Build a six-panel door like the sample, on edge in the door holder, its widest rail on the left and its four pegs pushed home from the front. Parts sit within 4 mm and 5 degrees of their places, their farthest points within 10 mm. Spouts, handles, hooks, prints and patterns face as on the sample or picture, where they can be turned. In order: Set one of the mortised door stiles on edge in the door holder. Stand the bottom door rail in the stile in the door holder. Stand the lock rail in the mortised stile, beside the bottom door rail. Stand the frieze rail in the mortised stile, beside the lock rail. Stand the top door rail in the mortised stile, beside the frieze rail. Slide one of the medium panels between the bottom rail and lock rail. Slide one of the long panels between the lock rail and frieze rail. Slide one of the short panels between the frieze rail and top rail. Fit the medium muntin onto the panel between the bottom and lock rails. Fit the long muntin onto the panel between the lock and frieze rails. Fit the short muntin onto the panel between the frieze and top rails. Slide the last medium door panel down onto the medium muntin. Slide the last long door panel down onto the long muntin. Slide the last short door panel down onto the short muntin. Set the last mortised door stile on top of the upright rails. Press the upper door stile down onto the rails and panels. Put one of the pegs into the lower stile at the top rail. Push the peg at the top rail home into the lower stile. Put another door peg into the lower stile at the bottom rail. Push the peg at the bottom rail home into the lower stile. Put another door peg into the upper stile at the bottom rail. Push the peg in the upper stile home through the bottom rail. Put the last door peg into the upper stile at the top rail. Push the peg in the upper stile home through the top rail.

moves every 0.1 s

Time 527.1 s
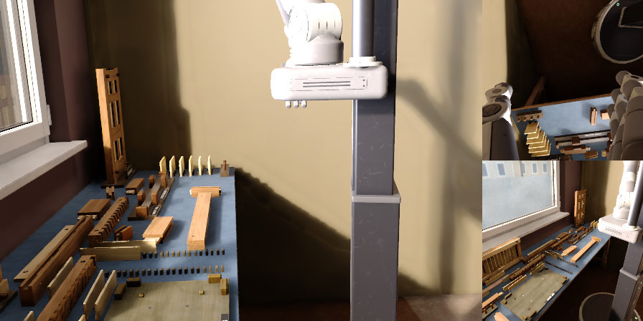C512 R559538740500600500479500402152t500408676i530590678m500590678r470590678e531415662

hold
B505500495
B518500483
B533499468
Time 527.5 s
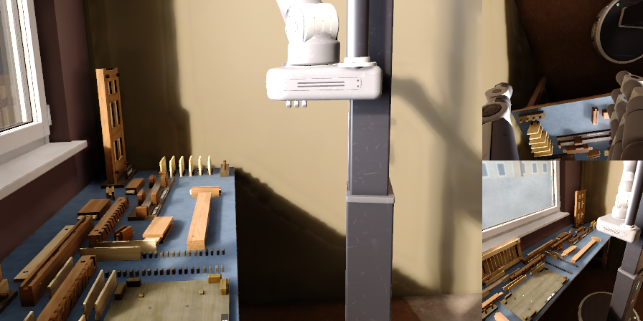C512 R560538741500600500476500403152t500408676i530590678m500590678r470590678e530415663

R497501501 B545498456
R499501501 B550498453
B548498456
B538499463
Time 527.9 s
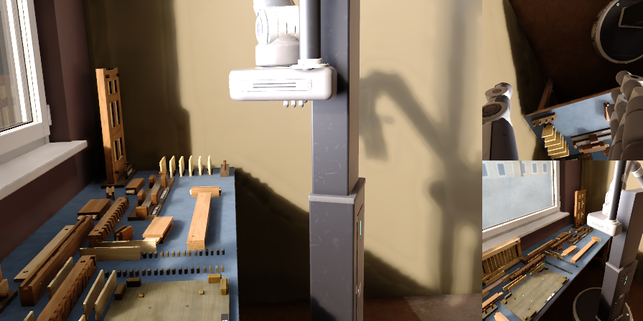C512 R561538747500600500462500407152t500408676i530590678m500590678r470590678e521415673

B524499477
R501499499
hold
hold
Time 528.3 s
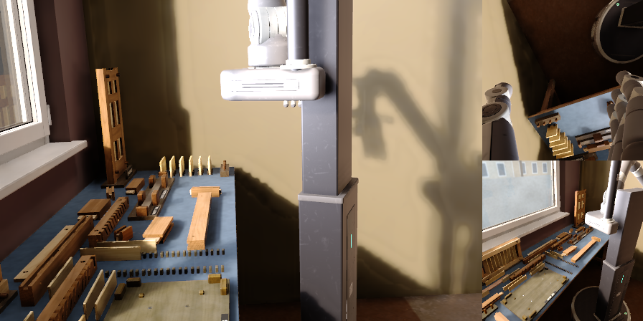C512 R562538747500600500460500408152t500408676i530590678m500590678r470590678e519415677

hold
hold
R499500500
hold
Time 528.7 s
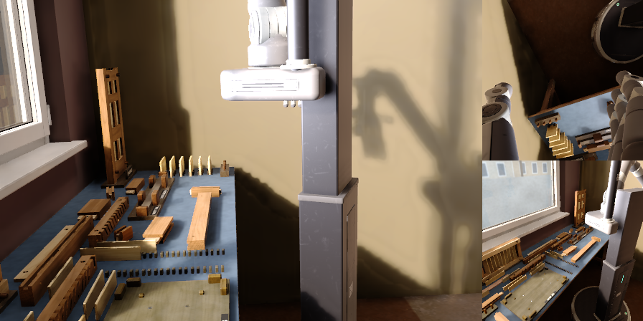C512 R561538748500600500460500408152t500408676i530590678m500590678r470590678e519415677

hold
hold
R495501496499497500500t500505500i500494500m500494500r500494500
R489503490498494501500t500512500i500488500m500488500r500488500
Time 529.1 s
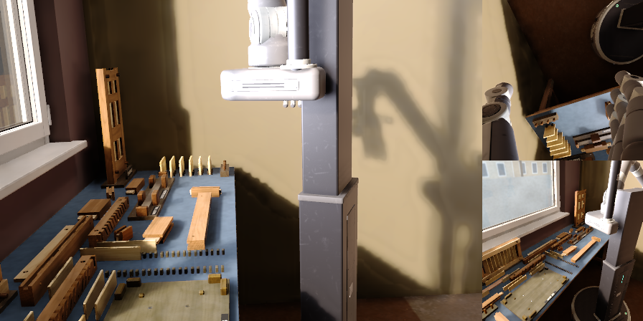C512 R560539746500600499463499407152t500410676i530586679m500586679r470586679e518415676

R481505484498490501500i500489500m500489500r500489500
R475507479497486501500t500510499i500490499m500490499r500490499
R471508475496484502500t500508499i500490499m500490499r500490499
R470508473495483502500t500507500i500489500m500489500r500489500
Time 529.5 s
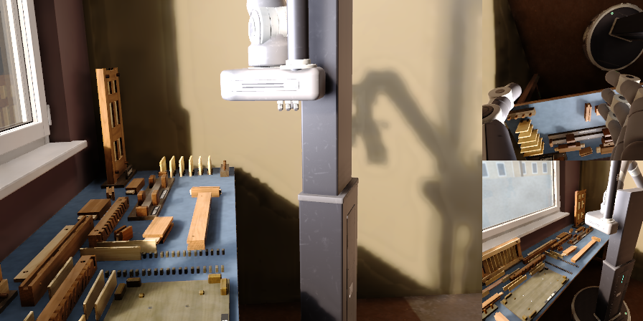C512 R549542736498600494484494401125t500423676i530572678m500572678r470572678e515411673

R471508472495482502500t500506500i500488500m500488500r500488500
R470508471495482502500t500507500i500488500m500488500r500488500e495490490
R471507471495483502500t500508500i500488500m500488500r500488500
R473507471495483502500t500508499i500488500m500488500r500488500
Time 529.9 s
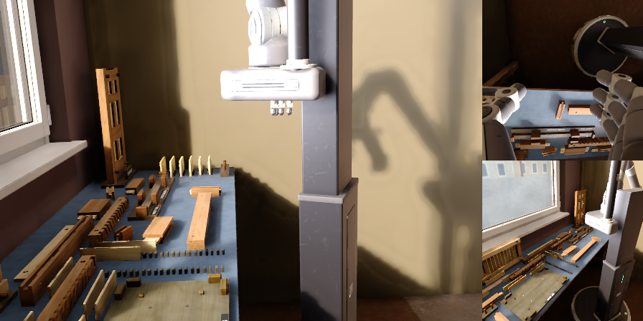C512 R536545722498599486512487402104t500431676i530558678m500558678r470558678e512407668

R473508470495483503500t500509499i500488500m500488500r500488500
R473507470495483503500t500510500i500488500m500488500r500488500
R474506470495483503500t500510500i500488500m500488500r500488500
R475507469495482502500t500511500i500488500m500488500r500488500
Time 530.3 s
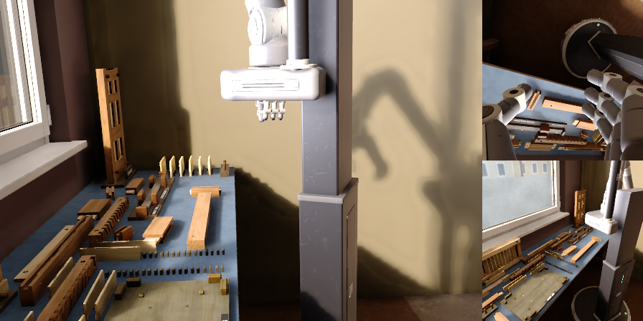C512 R525549708500598479539481410079t500441676i530544678m500544678r470544678e509404664

R476507469496482502500t500511500i500495500m500495500r500495500
R477506469495483503500t500510500i500495500m500495500r500495500e496495493
R478506470495483503500t500512500i500496500m500496500r500496500e497496495
R479506471495483503500t500512500e494497495
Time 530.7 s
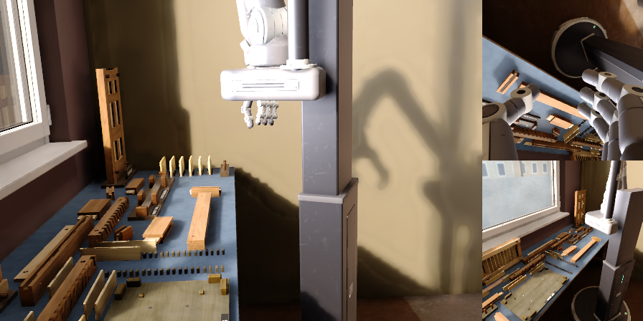C512 R515552694503596473563477425061t500453676i530537678m500537678r470537678e506402661

R479506472495483502500t500503500i500499500m500499500r500499500e493498495
R480506473496483502500t500505499i500496499m500496499r500496499e492499496
R482505473496483503500t500503500i500499500m500499500r500499500
R483505474495482503500t500506499i500497500m500497500r500497500
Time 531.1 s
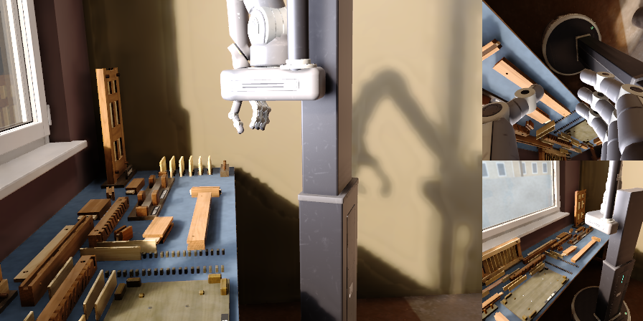C512 R507554681507594468581475447053t500459676i530535678m500535678r470535678e502401659

R484505475495482503500t500514497i500494499m500494499r500494499
R484505476496483503500t500502500i500499500m500499500r500499500
R485505476496483502500t500500501i500503500m500503500r500503500
R486505476495483502500i500504501m500504501r500504501
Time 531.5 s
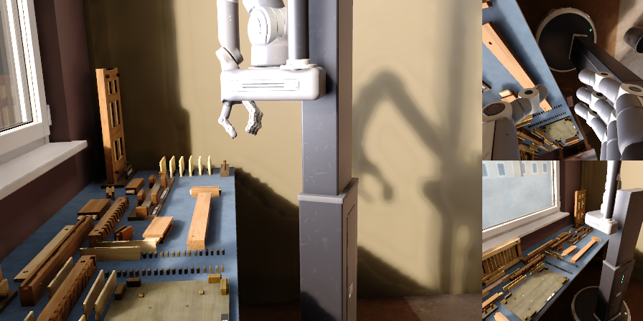C512 R501556670514592464593476473047t500464675i530534678m500534678r470534678e498401657

R486505477495483503500
R486505478496483503500
R486505478496483503500e492502498
R486505477496482503500e492502498
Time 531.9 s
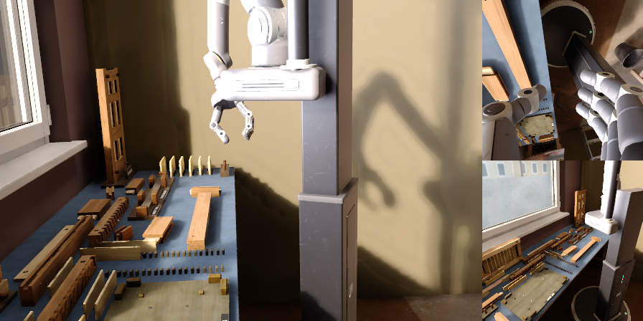C512 R495559660520591463598479501050t500462676i530535678m500535678r470535678e493402656

R486505479496483502500e489503498
R486505481496483502500
R486505481496482503500
R485506481496482503500
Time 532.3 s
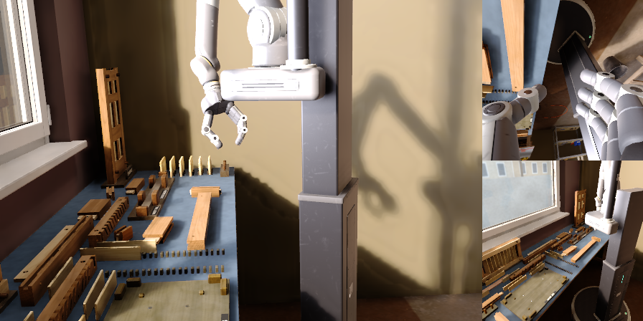C512 R489561651527589464594483529050t500462676i530535678m500535678r470535678e488404654

R485506482497483503500
R485506483497483503500
R485506484496483503500
R484506485496483503500
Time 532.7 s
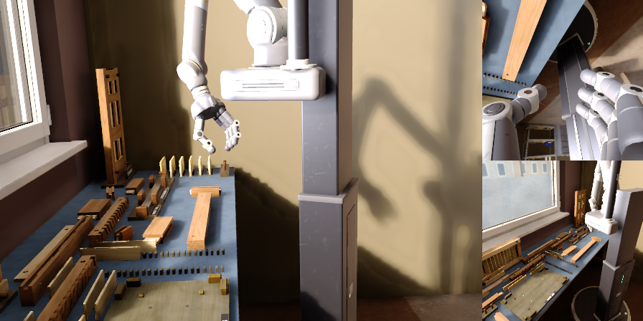C512 R482564643533588467583489554050t500462676i530535678m500535678r470535678e481407652

R485506486497483503500
R485507486497482503500
R485507486497482503500
R484507487497483503500
